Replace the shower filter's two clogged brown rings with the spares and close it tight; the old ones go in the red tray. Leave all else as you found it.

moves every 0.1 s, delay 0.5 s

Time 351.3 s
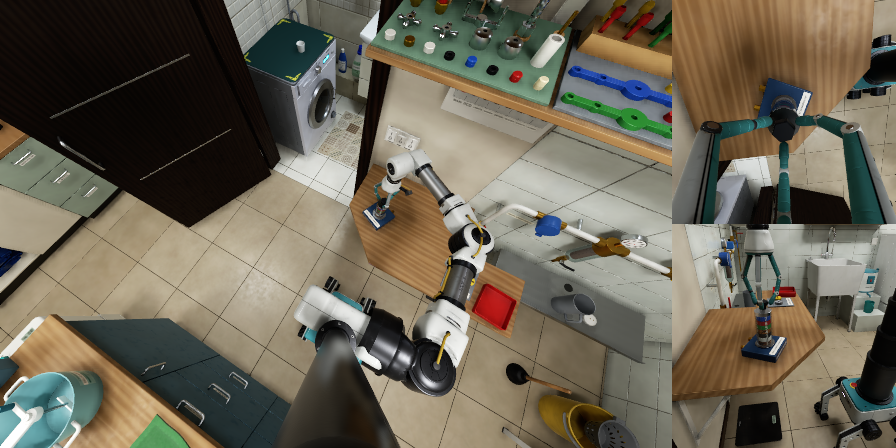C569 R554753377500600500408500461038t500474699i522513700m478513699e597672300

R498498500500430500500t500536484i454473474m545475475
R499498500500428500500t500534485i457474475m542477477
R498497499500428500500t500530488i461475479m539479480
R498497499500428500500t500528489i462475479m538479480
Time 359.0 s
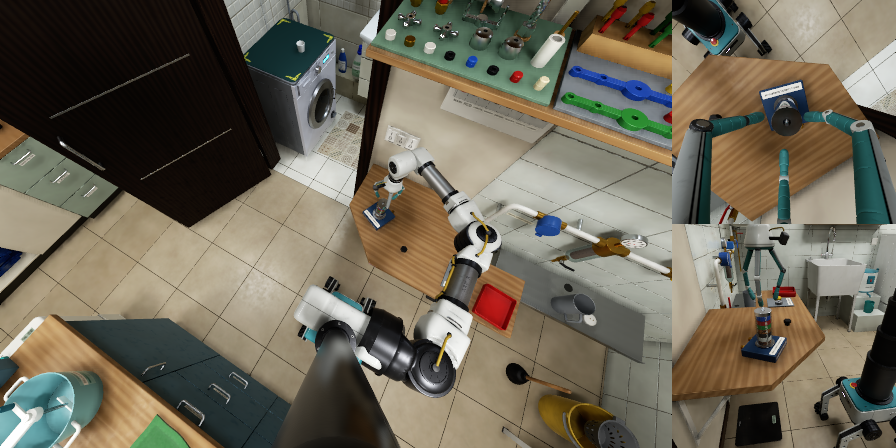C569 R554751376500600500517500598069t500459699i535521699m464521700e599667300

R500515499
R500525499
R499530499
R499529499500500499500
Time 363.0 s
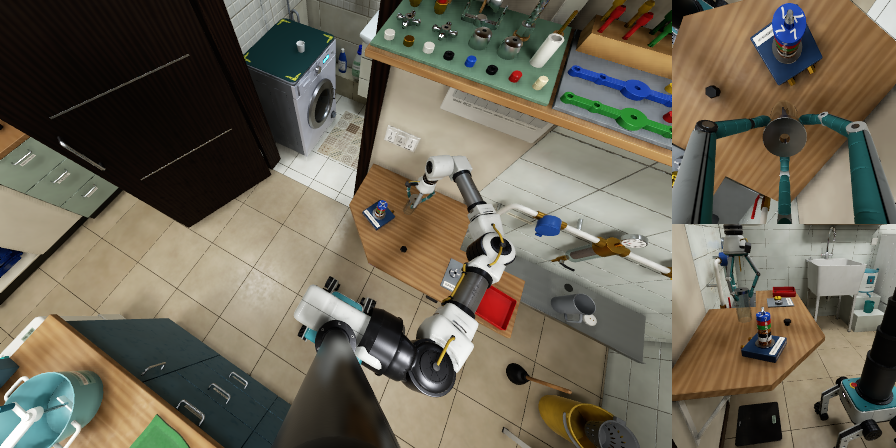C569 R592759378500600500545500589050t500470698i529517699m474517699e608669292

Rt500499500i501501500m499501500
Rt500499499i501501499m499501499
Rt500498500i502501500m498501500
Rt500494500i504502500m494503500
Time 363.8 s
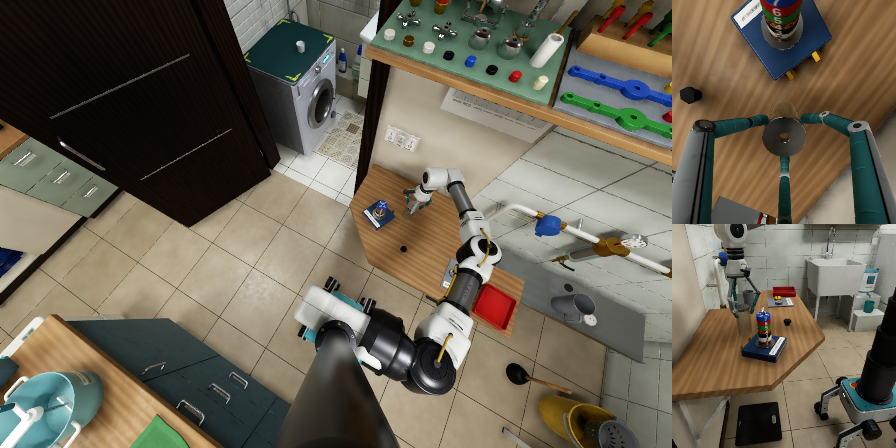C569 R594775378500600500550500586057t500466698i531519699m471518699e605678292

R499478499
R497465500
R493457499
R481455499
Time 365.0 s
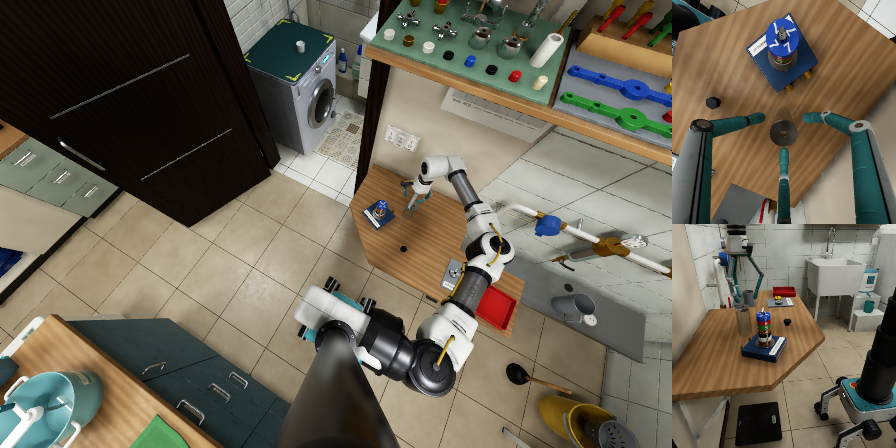C569 R584755378500600500550500586063t500462699i532519699m468519699e608669292

R465510498
R481510499
hold
hold
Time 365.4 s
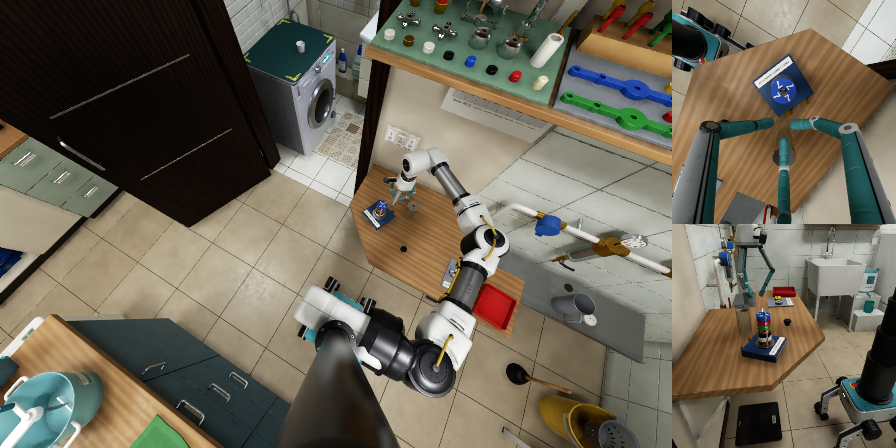C569 R565749378501600500550500586038t500471698i521512698m479512698e603666297

R498500499
hold
hold
R499510500
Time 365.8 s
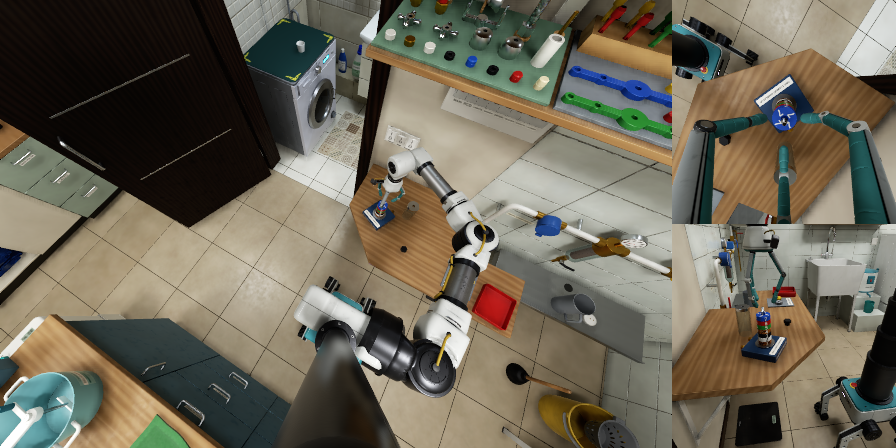C569 R554752377501600500550500586058t500464699i531518700m469517700e598667300

R499521500
R499537499
R499546499
R499545499
R499538499t500503500i497499500m503498500
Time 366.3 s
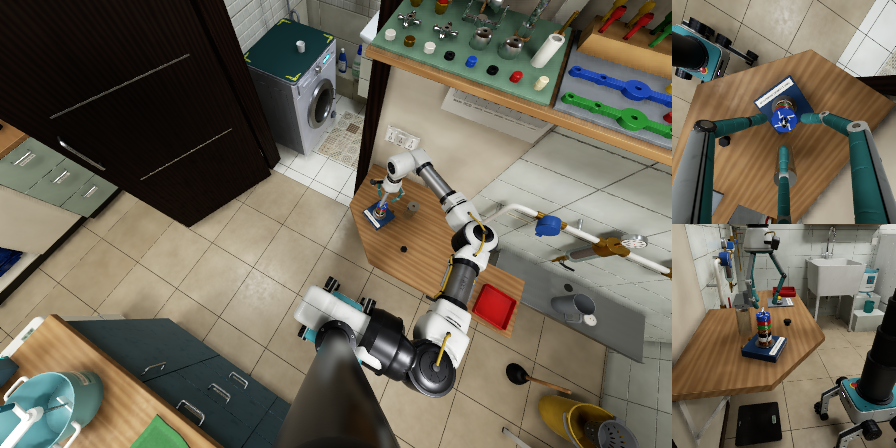C569 R554752377500600500550500586058t500464699i531518700m469518700e598668300

R498524500t500508500i495497500m505497500
R498514499t500505500
Rt500505500i496497500m505497500
Rt500504500i495497500m504498500
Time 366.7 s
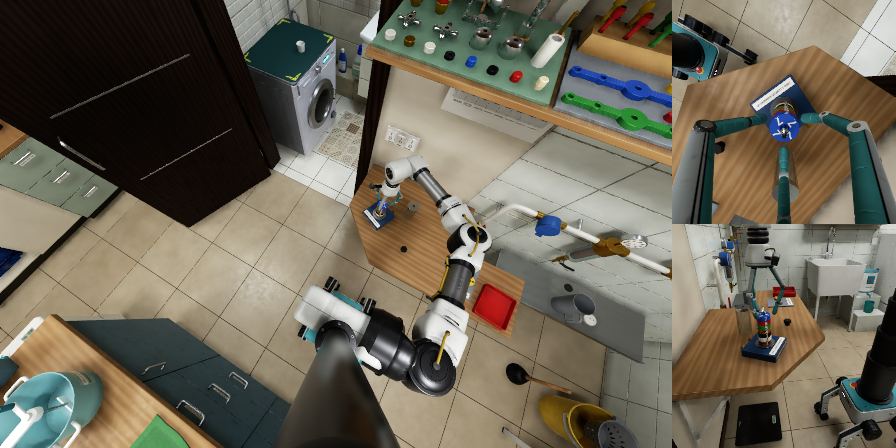C569 R554763377500600500550500586058t500464699i531518700m469518700e596672300

Rt500513497i484491495m517491495
Rt500528490i464479485m536479484
Rt500535486i456474478m544474478
R499499500t500531488i461477482m539476481
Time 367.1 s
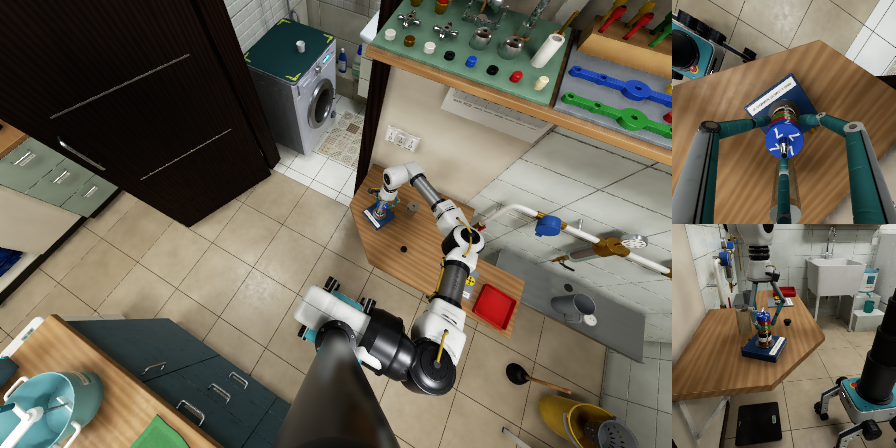C569 R554771377500600500550500586047t500470699i527515700m474515700e594678300

R499494500t500528490i463477483m536476483
R499484500i462476482m537475482
R499468500t500530489i460475481m539474481
R499451499t500531489m540474480
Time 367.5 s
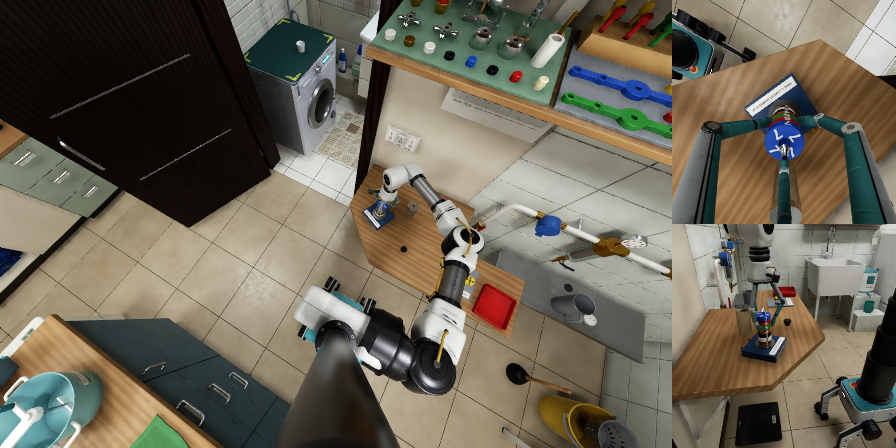C569 R554772377500600500550500586039t500475698i523514699m478514699e594678300

R498440499
R499435499
R503445495500501500500
R510462488500502500500
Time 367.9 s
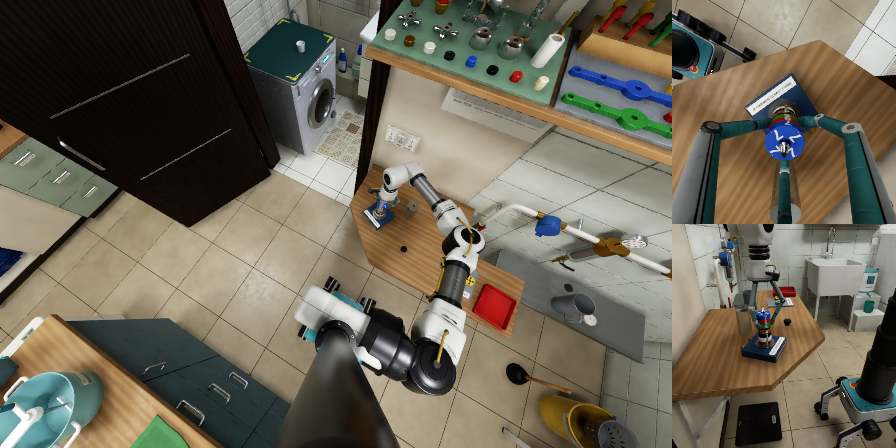C569 R554770377500600500550500586039t500475698i523514699m478514699e594677300

R520487479500503500500
R529511470499504500500
R535532465499505500500
R536545463499506500500
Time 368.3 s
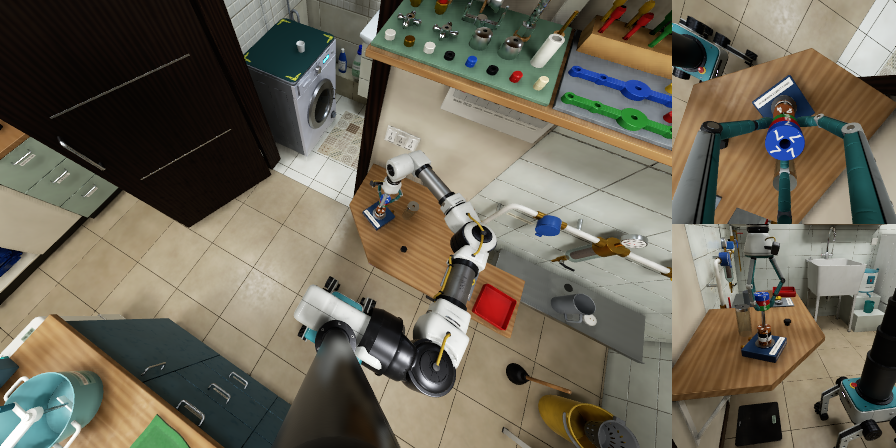C569 R554752377500600500550499586039t500475698i523514699m478514699e598669300

R535553464500506500500
R533557466500506500500
R531560468500505500500
R528562471500505500500i460474481m539473480
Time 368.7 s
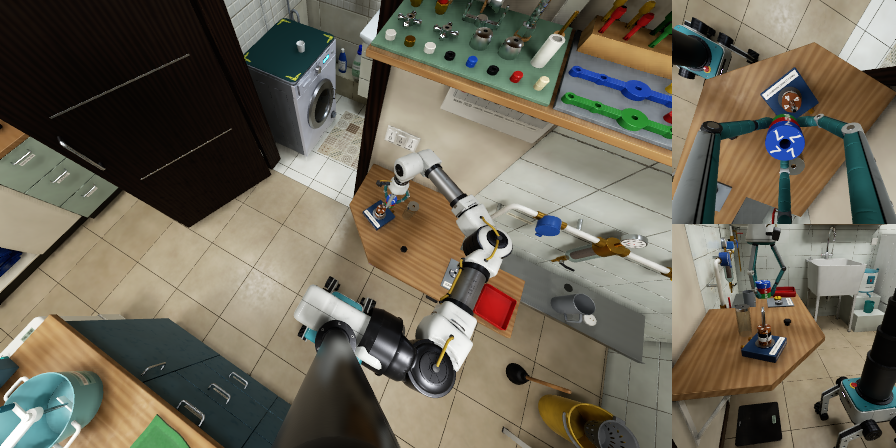C569 R561748371500600500553499585039t500475698i523514699m478514699e605665296

R524564475500505500500
R519564480500506500500
R513558486
R507547491
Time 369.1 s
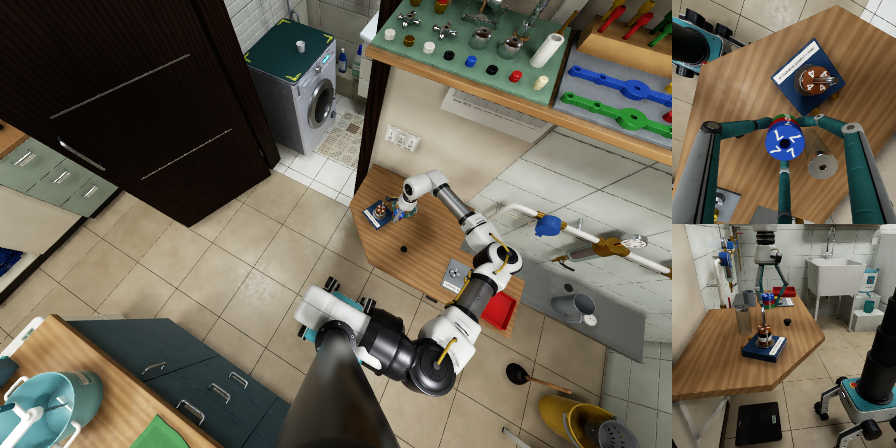C569 R572765360500600500558500581039t500475698i523514699m478514699e614672285

R502533496t500516496i479486493m521486493
R500519498t500501500i500500501m500500501
R498510499t500499500i501500500m499500500
R499503500t500499500i501501500m499500500
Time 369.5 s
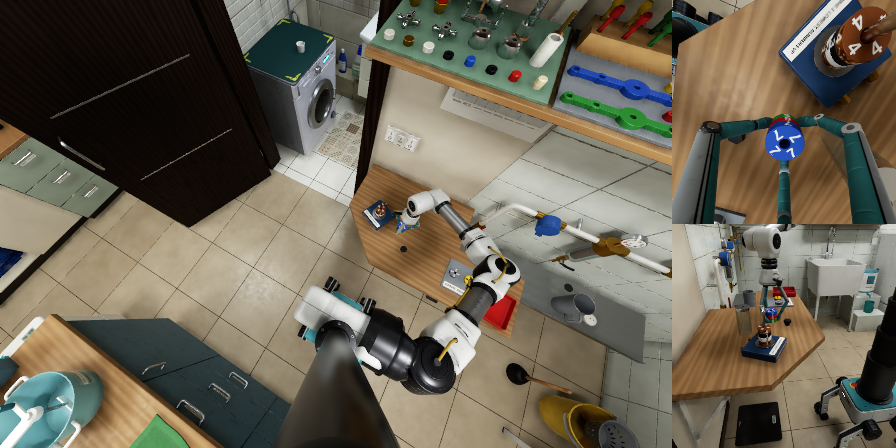C569 R579785353500600500563500578039t500475698i523514699m478514699e617682278

Rt500498499i501500499m499500499
Rt500498500i502501500m498501500
Rt500493501i505503500m493504500
Rt500493501i505502500m492504500
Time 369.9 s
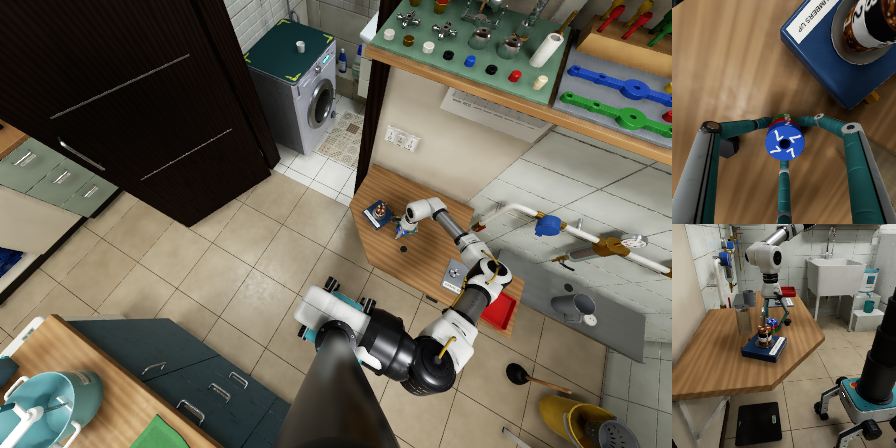C569 R581797351500600500564500577042t500474698i524515700m476515700e615688277

Rt500495501m492504500
R499497499
R499488499i501500500m500500501
R498476499m502499500
R498459500
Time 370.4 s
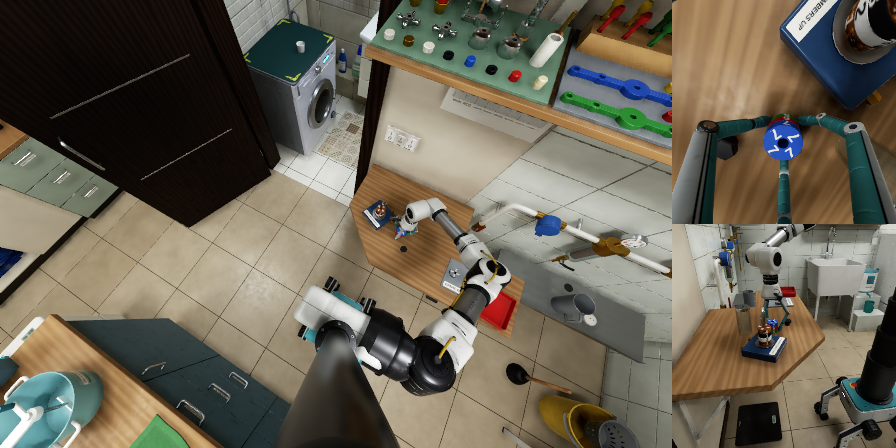C569 R581797351500600500564500577048t500470698i527516699m474516699e615689277

R497445501e513471499
R492437506
R486434512
R477436519
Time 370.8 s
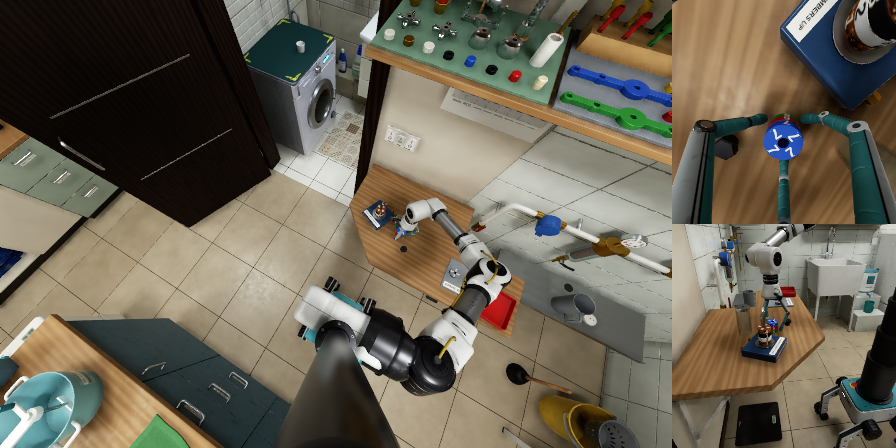C569 R581797351500600500564500577060t500465699i530518699m467519699e615688277

R471439525
R466443530
R464447534
R460452536
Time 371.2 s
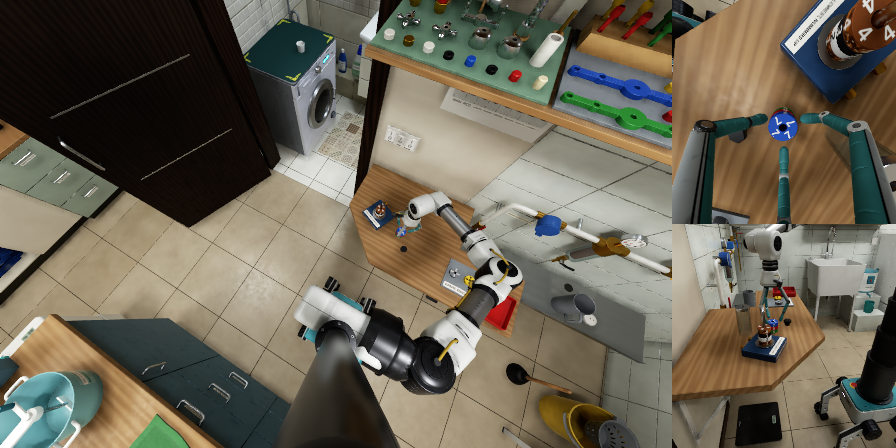C569 R581782352500600501564500577058t500465699i531518699m469518699e619680276

R458458538
R458470537
R462484534
R472500525
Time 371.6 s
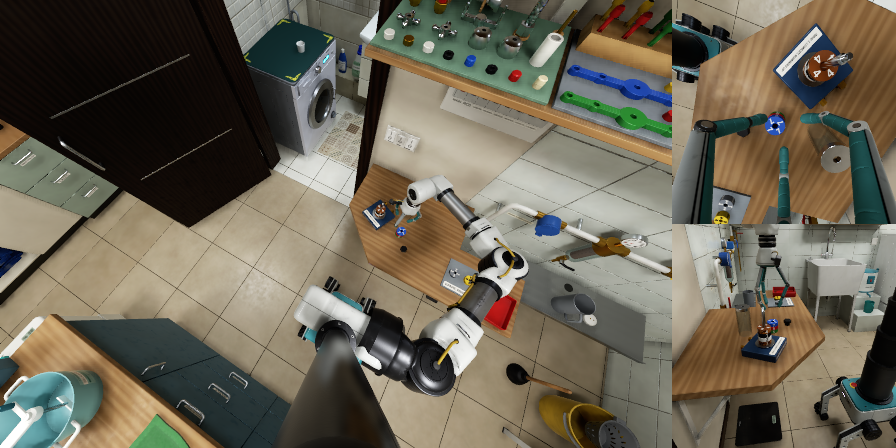C569 R573763359500600500564500577058t500465699i531518699m469518699e616672283

R482511516
R491513507
R496509502
hold
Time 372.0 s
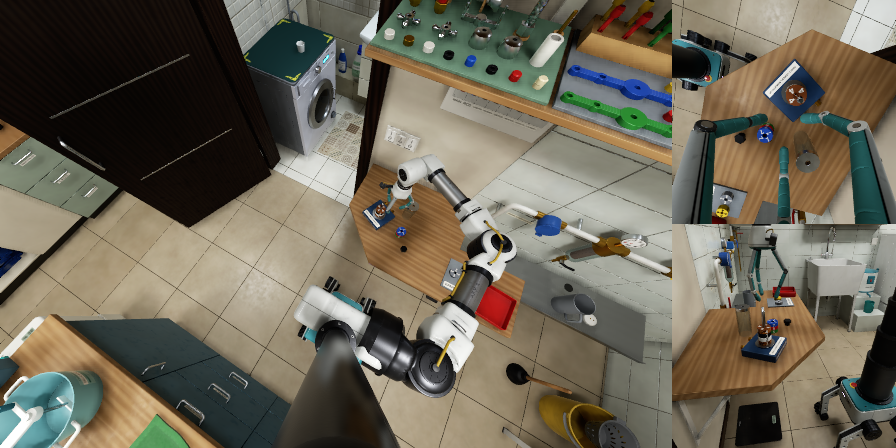C569 R561749370500600500564500577058t500465699i531518699m469518699e606666295

hold
hold
hold
R499507500
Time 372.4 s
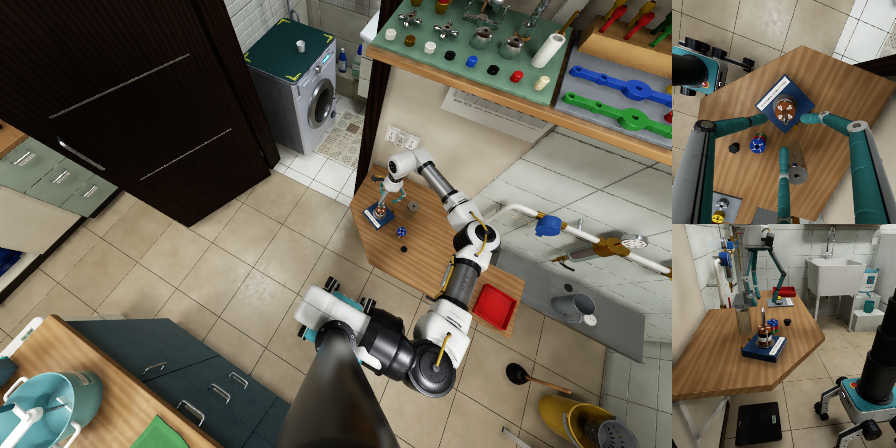C569 R554751377500600499564500577058t500465699i531518699m469518699e599667300

R498516500500501499500
R498530500
R498541500
R499547500
R499546500
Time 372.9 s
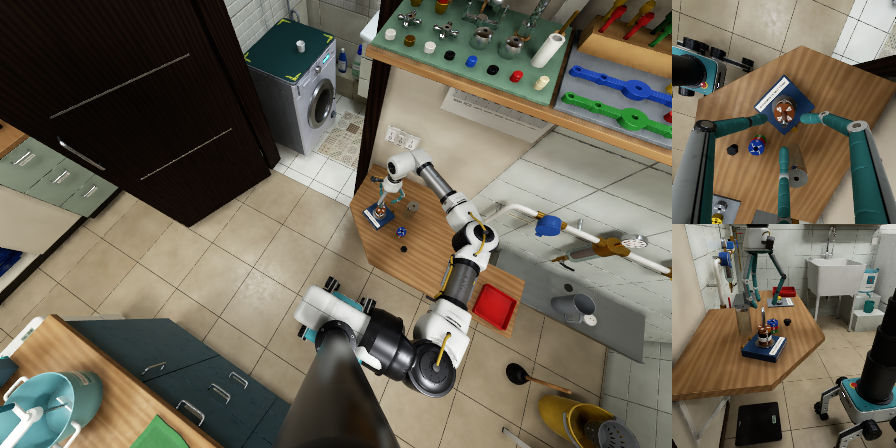C569 R554752377500600500564500577058t500465699i531518699m469518699e598667300

R499539499
R499530499t500503500i498499500m502499500
R499519499t500505500i493496500m507496500
R499511499t500505500i496498500m509495500
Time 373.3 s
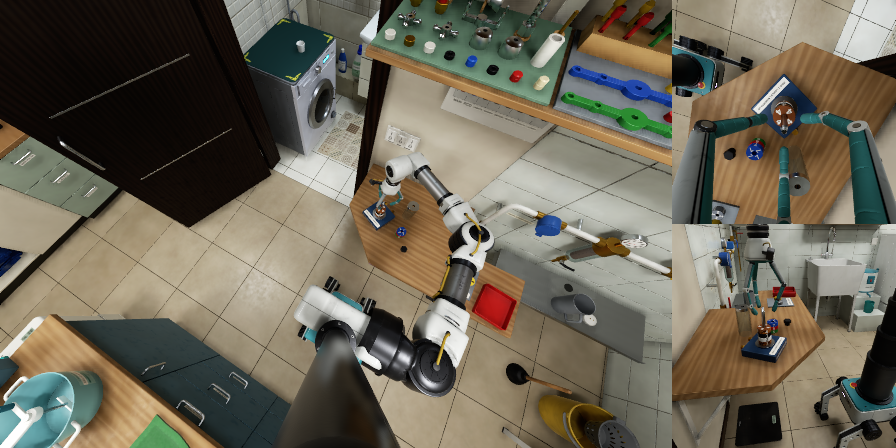C569 R554759377501600500565500576058t500465699i531518699m469518699e596671301

Rt500505500i496498500m504498500
Rt500505500i497498500m503498500
Rt500512497i485491496m515492496
Rt500531489i461477483m539477483
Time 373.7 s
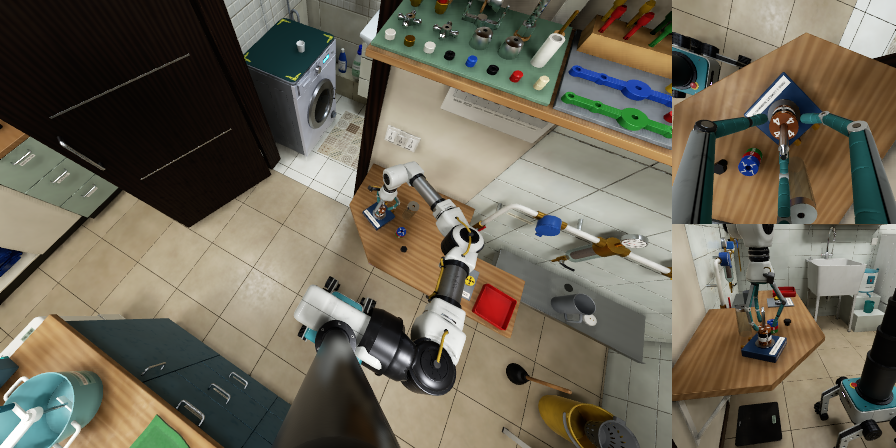C569 R554773377501600500565500576058t500465699i530517699m469518699e593678301

Rt500547478i442467465m557467465
Rt500542482i447469470m552470470
R499493500t500535486i453471475m547474475
R499483501t500532488i456470477m546476477
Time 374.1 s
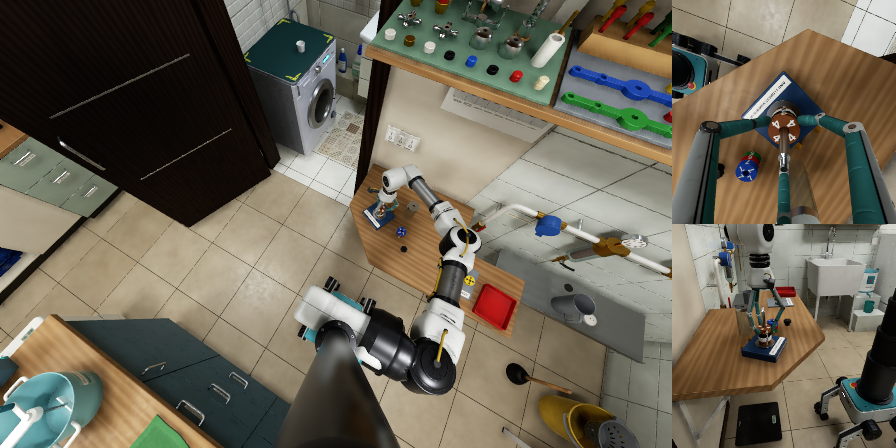C569 R554776377501600500565500576044t500472700i525515699m476514699e593680301

R499467501t500531488i457471478m545477478
R498450500
R498437500t500533488i455472477
R498430500t500535486i452470474m548476475
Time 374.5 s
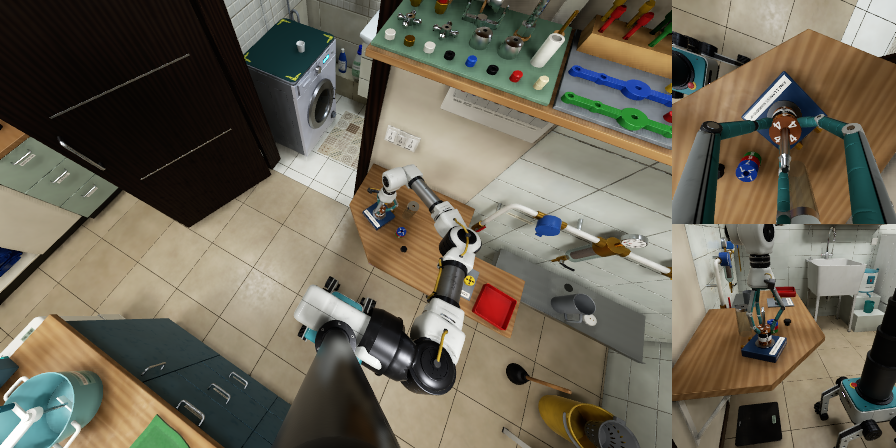C569 R554776377501600500565500576038t500476697i522515699m478512699e593680301

R502436496500501500500
R510448488500503500500
R523464475500505500500t500535486i450469472m549474473
R537477462500507500500t500536486i448468471m550473472
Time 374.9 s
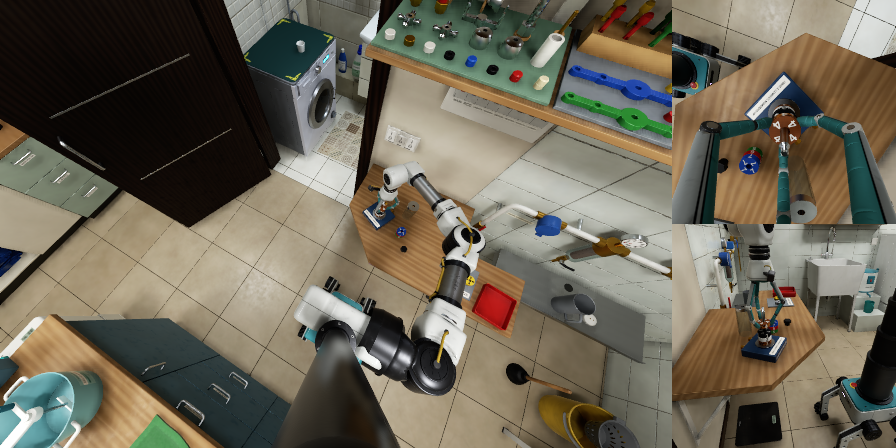C569 R554769377501600500565499576038t500475697i523514699m478512699e595676300

R547488452499508501500t500537486i448467470m551473472
R552495447499509501500
R554500446499509500500i449468471
R554503446499510500500
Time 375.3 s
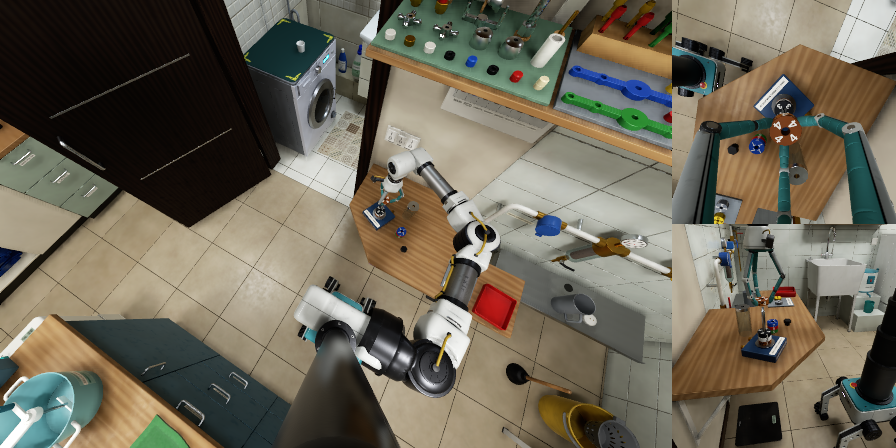C569 R555749376501600501566499576038t500476697i524514699m479513698e600666299

R554505446499510500500t500536486i449469472m550474473
R553506445499510500500
R553507446500509500500
R553509446500509500500
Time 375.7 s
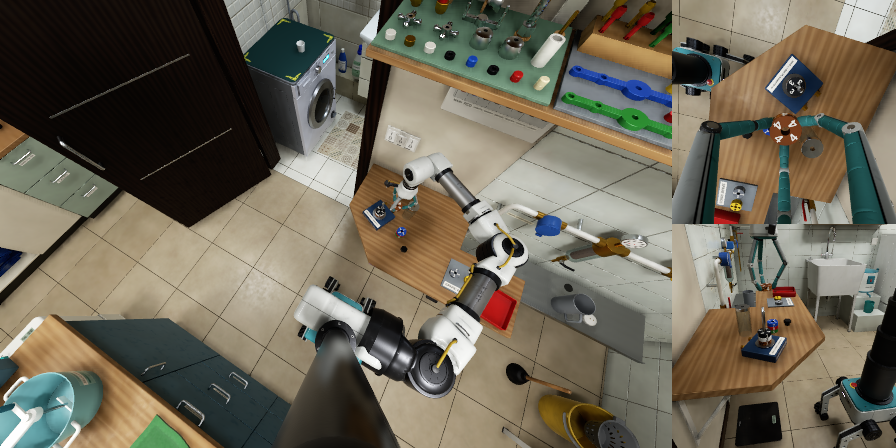C569 R568744364500600501571499570038t500476697i524514699m479513698e614663287

R553510446500509500500
R553511446499510500500
R553511446499510499500t500535487m550474473e516498437
R553512446499510499500e513495436
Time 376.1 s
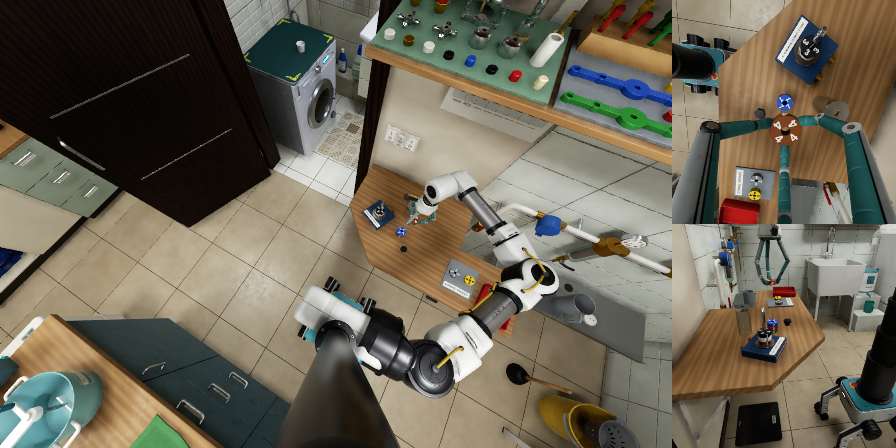C569 R585745347500600501578500562038t500476697i524514699m479513698e627663269

R553513447499509499500
R553513446499509500500
R553514447499509500500
R553515447500510500500
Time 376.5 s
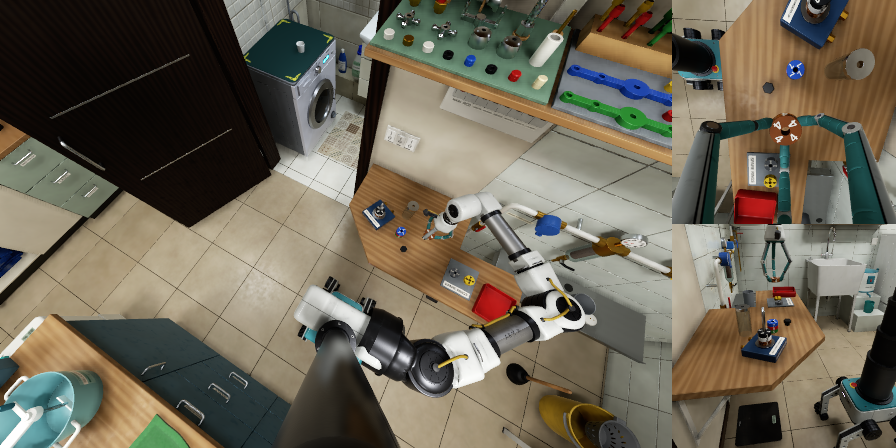C569 R602749331500600501584500554038t500476697i524514699m479513698e636664248

R553515447500510500500
R553516447500510499500t500534487i449470472m550475473
R553516447500509499500
R553518447500509499500
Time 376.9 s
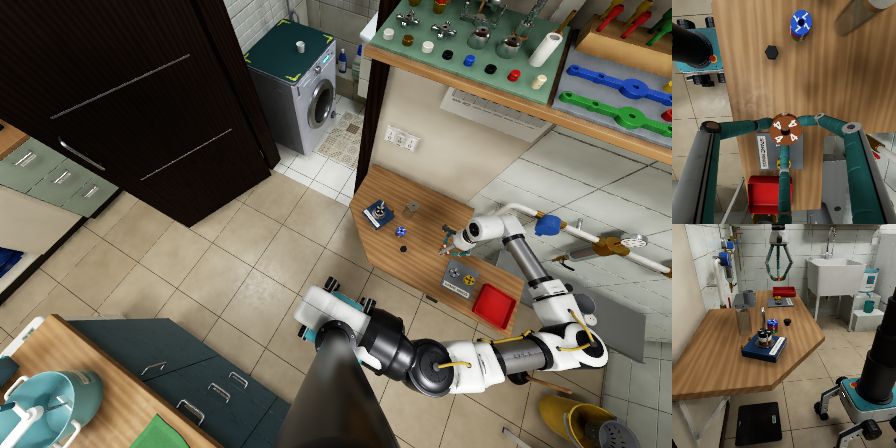C569 R619753314500600500589500545038t500476697i524514699m479513698e639662229

R552519448500509500500t500535487i448470471
R552520447500510500500m551474472
R552521448500510499500
R552522448500510499500
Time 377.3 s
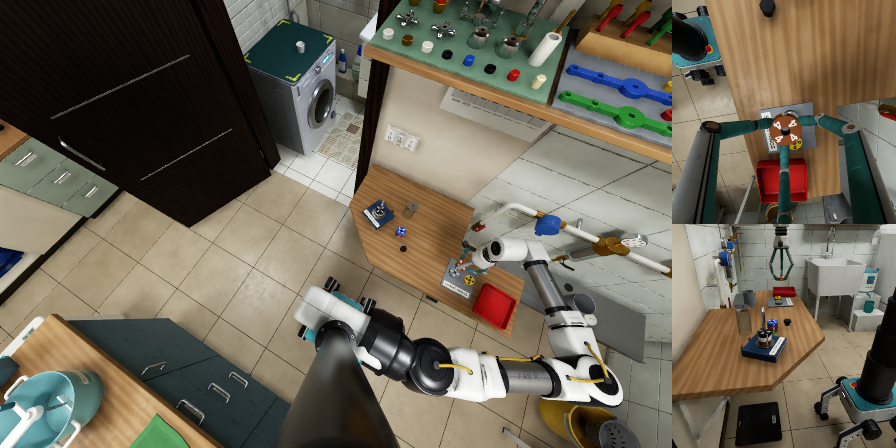C569 R636758298500600500594500535038t500476697i524514699m479513698e638662212

R550525449500509499500
R548528451500509499500
R541530458500508499500t501534488m550475473
R532530468500507499500
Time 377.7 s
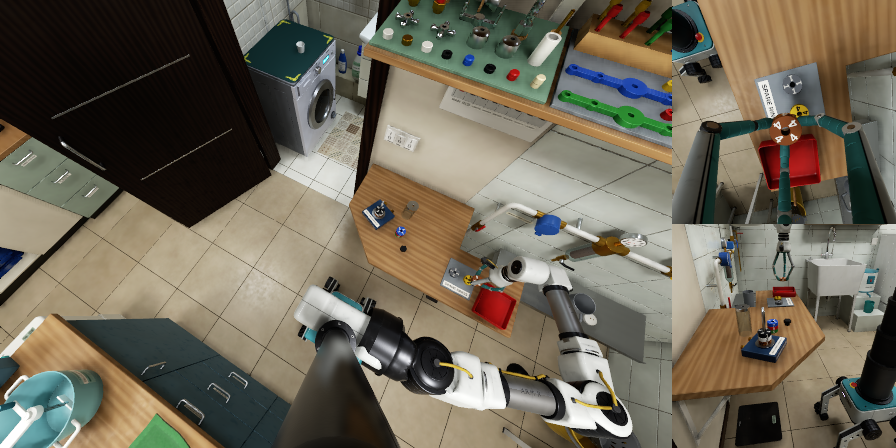C569 R653765282500600500597500525038t500476697i524514699m479513698e636661199

R520524479500505499500
hold
hold
Rt501533489i449471472m549476474
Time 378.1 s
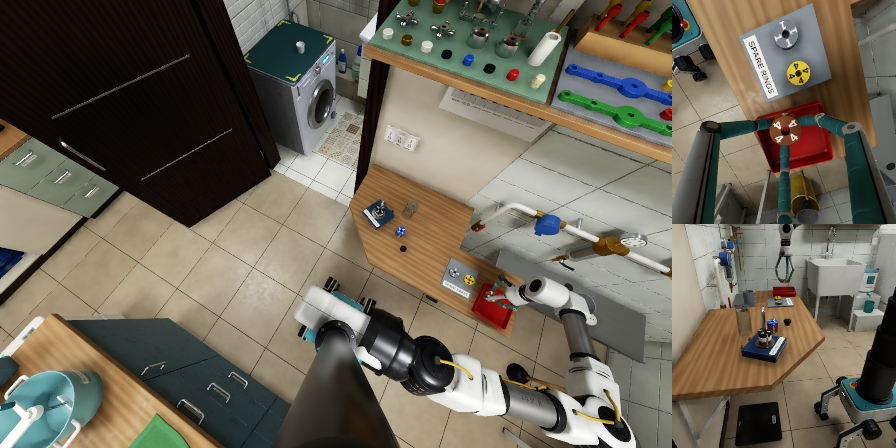C569 R669773266500600500599500515038t500476697i524514699m479513698e634661193

hold
hold
Rt501532489i450472473m548477475
hold
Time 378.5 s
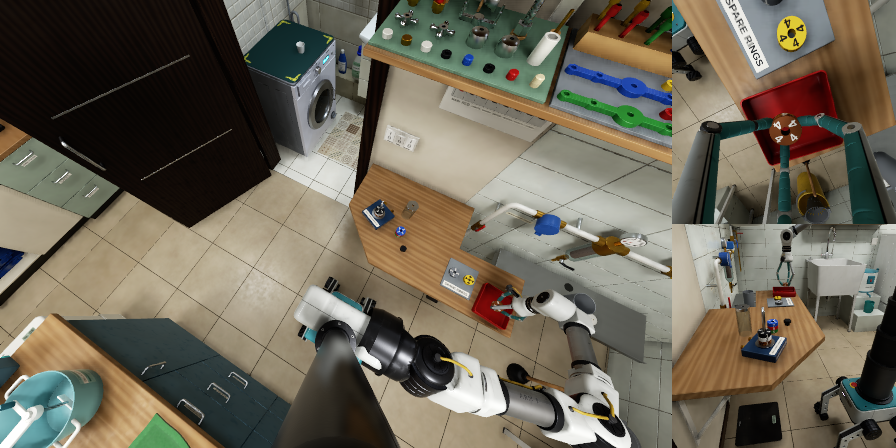C569 R678781258500600500600500509038t500476697i524514699m479513698e634663193

Rt501531490i451472474m547477476
R497498501
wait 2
R498498500t501530490i451474474m546478477
Rt501530490m545478477
Rt501530490
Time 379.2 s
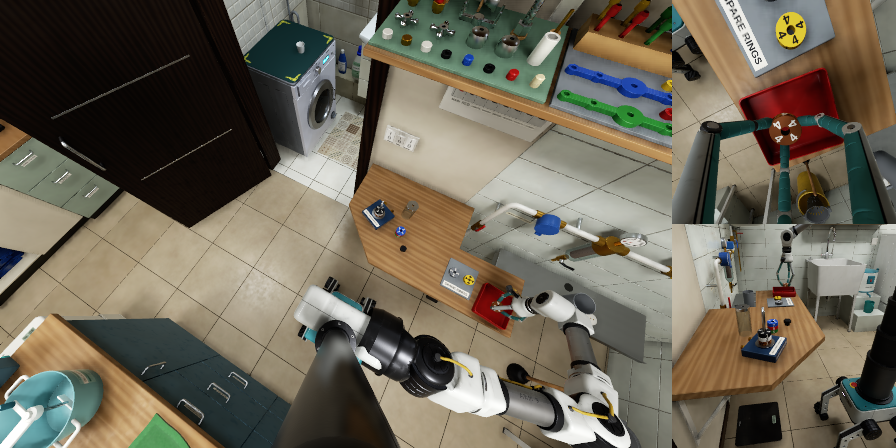C569 R678782257501600500600499508038t500476697i524514699m479513698e634663194

R497502499500500501500t501530490m546478477
R494509499t501531490i450473473
R493519498e502506509
R494528499e503509514
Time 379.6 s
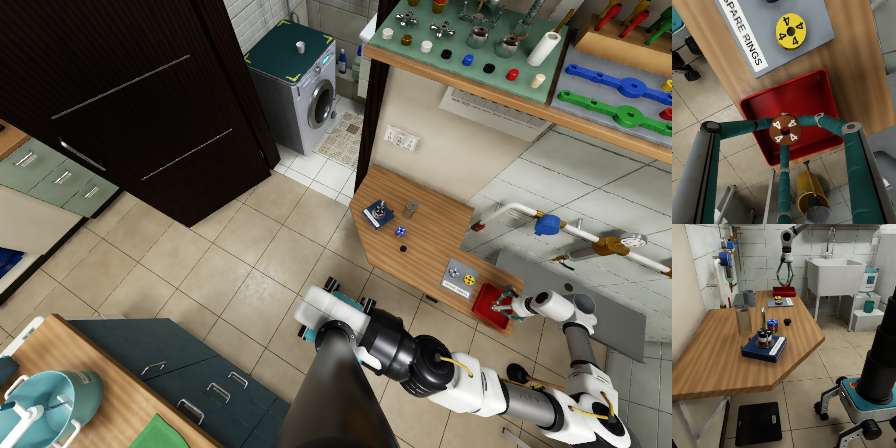C569 R678782258501600500600499508038t500476698i524514699m479513698e634663194

R496531499
R497528500t501530490i451473474
R498521500t500515496i473486490m525488491
R498513499t500501500i500500501m500500501
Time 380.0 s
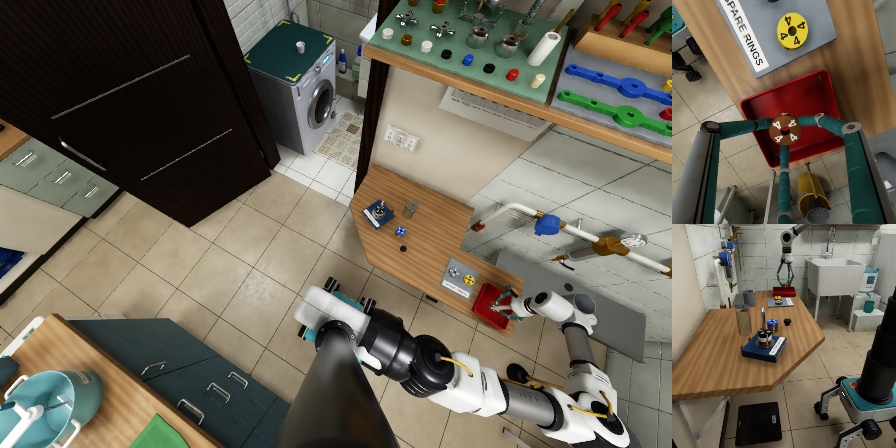C569 R677784258500600500600500508038t500476698i524514699m479513698e634663194

Rt500499500i501500500m499500500
R498502499t500499500i501501500m499501500
Rt500498500i500500499m499500499
Rt500498500i501501500m499501500
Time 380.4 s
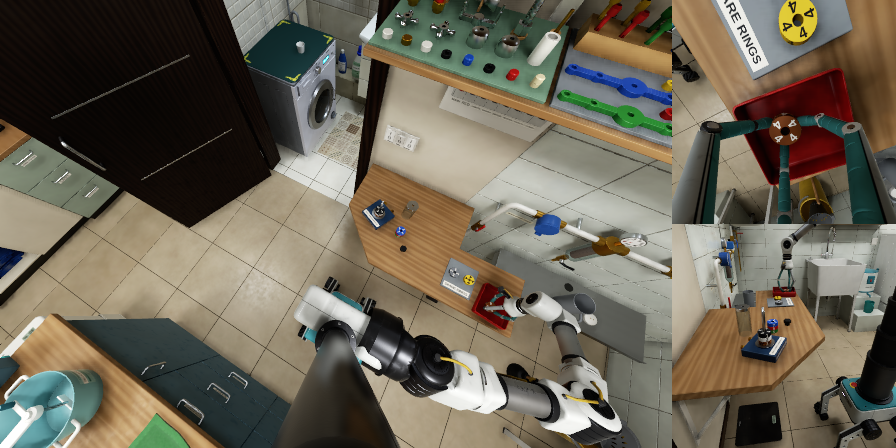C569 R676793257500600500600500508038t500475698i524514699m479513698e635666198

Rt500494500i503502500m494503500
Rt500495501
Rt500496501
R499496500t500498501
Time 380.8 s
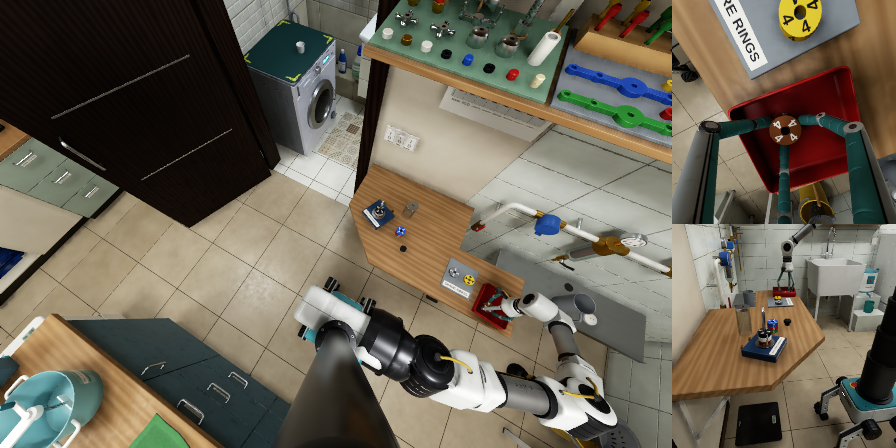C569 R676796257500600500600500508044t500473698i527515699m477514699e635668199

R499487500
R498475501t500498500i502501500m498501500
R495463503t500498500
R489457508
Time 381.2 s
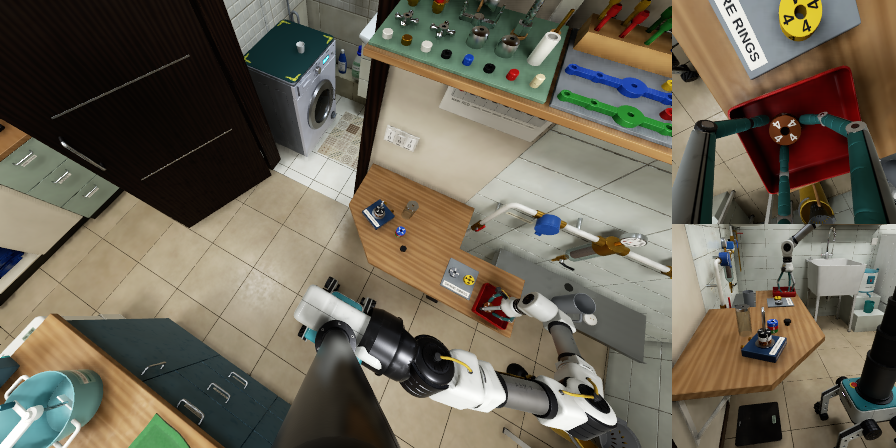C569 R676796257500600500600500508053t500467699i529517699m472517699e635668199

R479456518
R467459530
R458463539
R452467545
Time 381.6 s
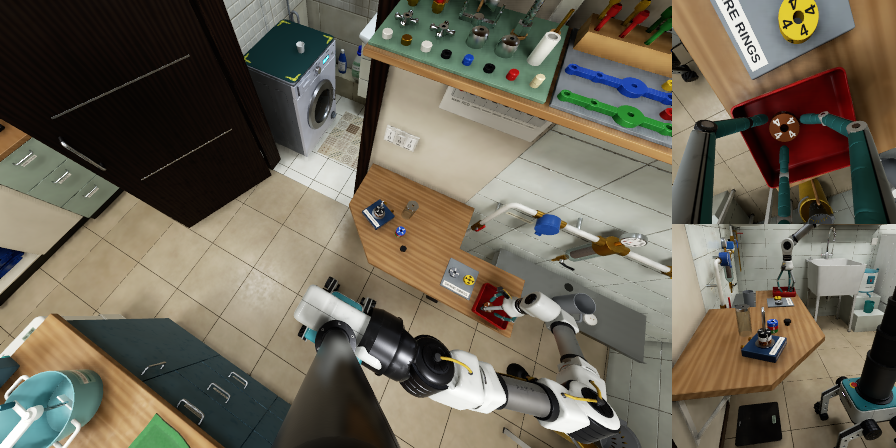C569 R676792257500600500600500508057t500465699i530518699m470518699e634666198

R450471548
R449473549
R449476548
R448477549e507501530
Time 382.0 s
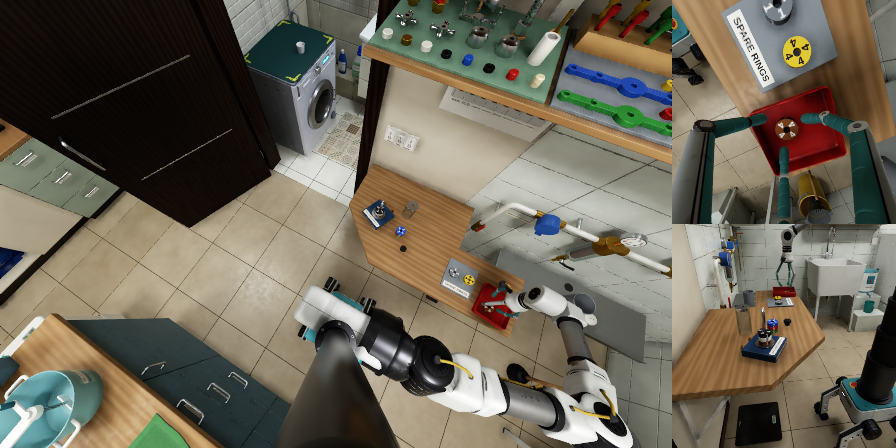C569 R670779263500600500600500508059t500464699i531518699m469518699e634662194

R448478549
R447479549
R447479549
R448480549
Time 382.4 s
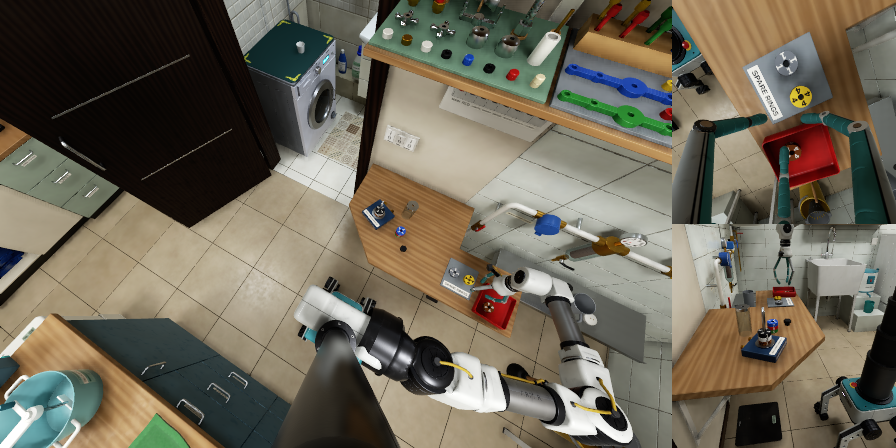C569 R655770278500600500600500508059t500464699i531518699m469518699e635662198

R448481550
R447482550
R447483550e499501552
R446483550
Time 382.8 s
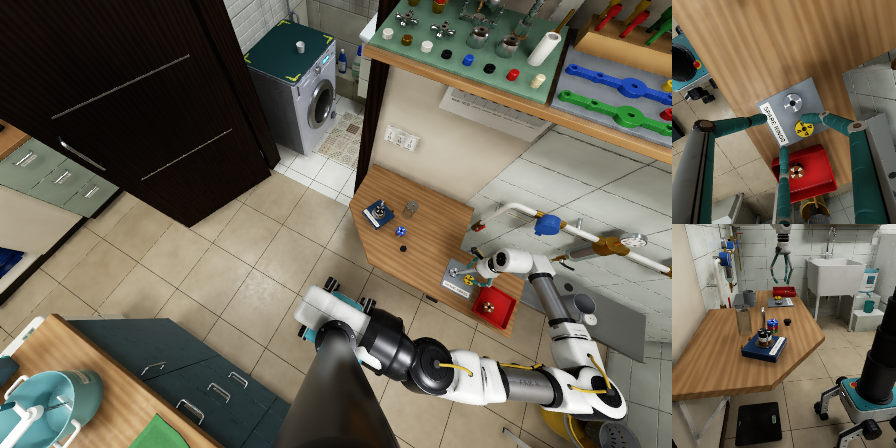C569 R639764294500600500600500508059t500464699i531518699m469518699e637662208

R447484550
R447485550
R447485550
R447486551
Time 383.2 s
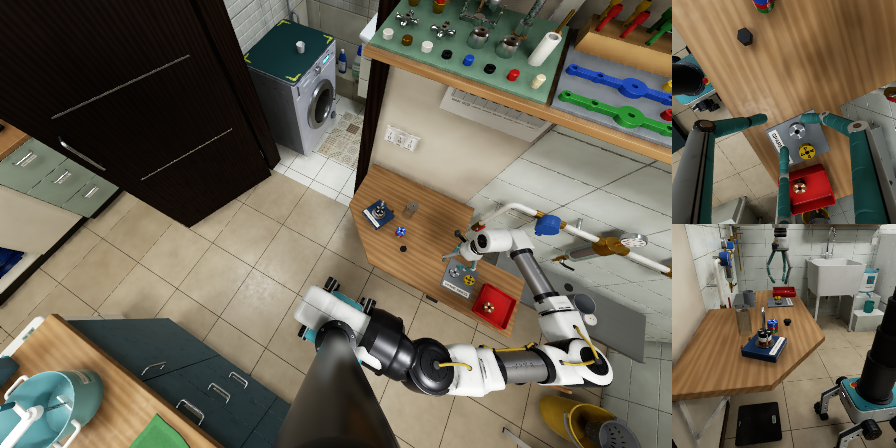C569 R623759309500600500600500508059t500464699i531518699m469518699e639664223

R446486551
R446488550
R446488550e473500558
R446489550e470497557
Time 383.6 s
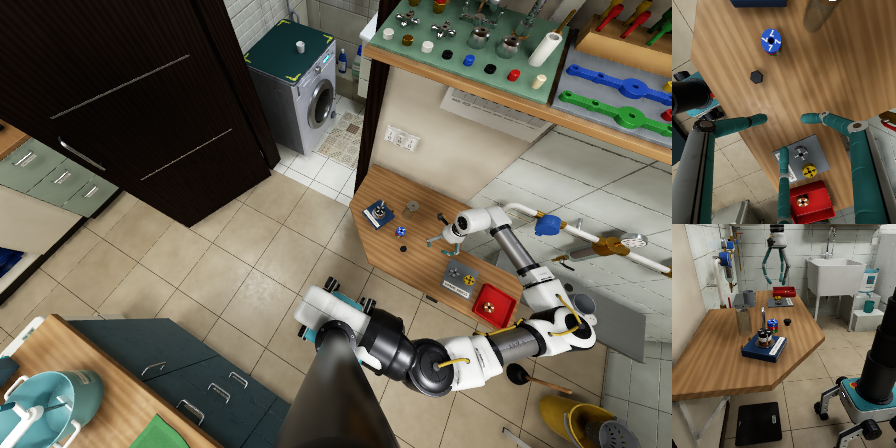C569 R607754325500600500600500508059t500464699i531518699m469518699e637664241

R446490551
R446492551
R446494551
R446495550
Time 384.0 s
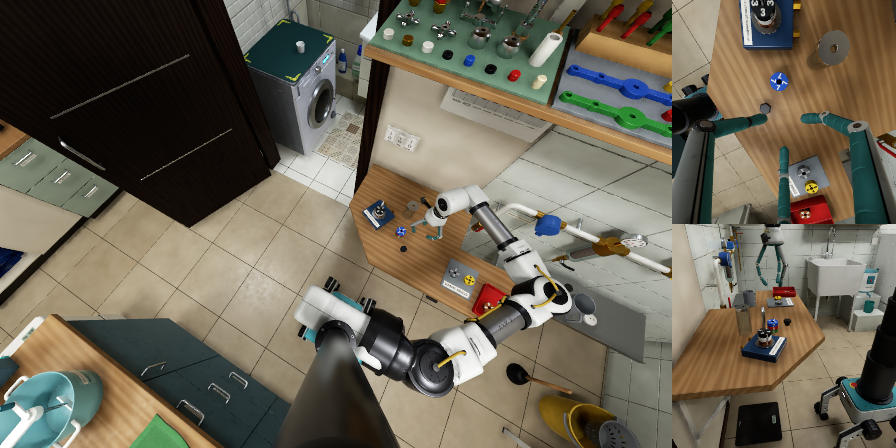C569 R591750341500600499600500508059t500464699i531518699m469518699e631665260

R447499549
R450503547
R459510538
R470514527
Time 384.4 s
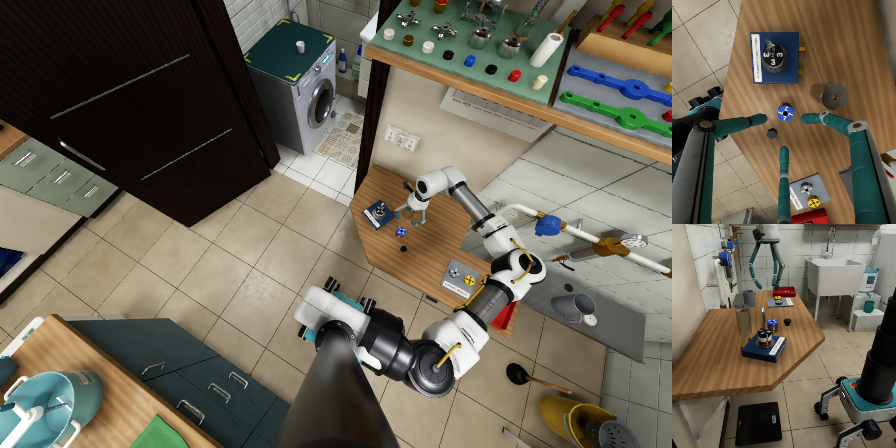C569 R575747357500600499600500508059t500464699i531518699m469518699e621664279

R482512515
hold
hold
hold
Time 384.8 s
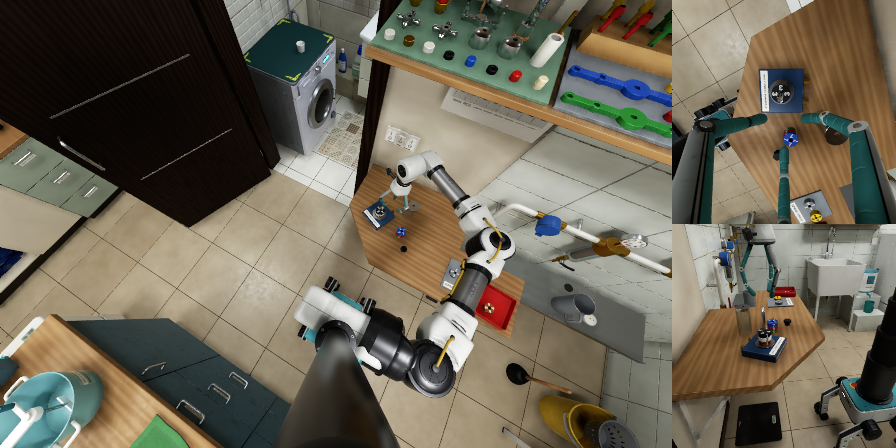C569 R560748372500600499600500508059t500464699i531518699m469518699e606665295

hold
hold
hold
R499500499
